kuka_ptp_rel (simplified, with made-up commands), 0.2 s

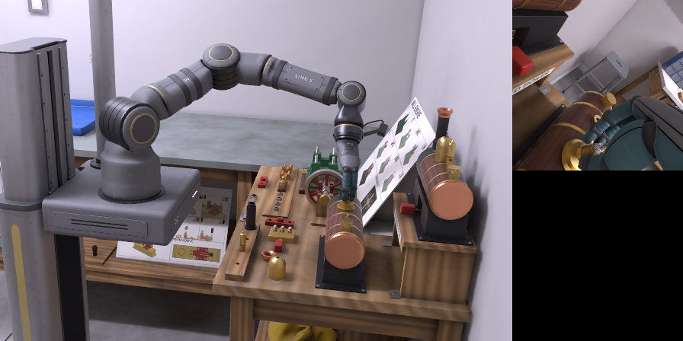R joints -54 64 -69 76 22 74 87, 543 29 157, 0 1 -100, -2 -100 -1, 12, tips 11 26 104, 20 49 105, 5 52 106. Torso joints 583. Base. Camera 505 -1173 636, -13 93 -34, 99 15 4

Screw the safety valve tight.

PTP_REL {A1 -4.78, A2 -10.26, A3 1.87, A4 14.47, A5 -2.03, A6 -22.20, A7 -22.67}
GRIP(16.5)
SET_thumb({thumb_x 1.2, thumb_y 0.9, thumb_z 0.0})
SET_index({index_x 0.0, index_y 1.5, index_z -0.1})
